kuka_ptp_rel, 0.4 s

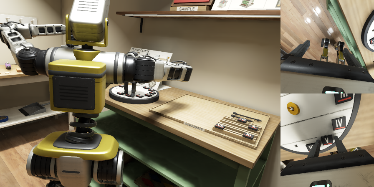R joints 80 47 -76 121 -93 99 116, 366 -161 48, 0 0 -100, -68 -73 0, 47. L joints 114 47 -91 116 -68 97 -109, 360 162 171, 0 0 -100, 0 -100 0, 110. Torso joints 343. Base. Camera -744 -204 388, 96 -2 -29, 1 -100 8

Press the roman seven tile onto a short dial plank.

R: PTP_REL {A1 2.30, A2 7.85, A3 3.94, A4 4.79, A5 5.70, A6 2.81, A7 -2.91}
L: PTP_REL {A1 0.02, A2 -0.05, A3 0.01, A4 -0.02, A5 0.02, A6 0.01, A7 0.03}
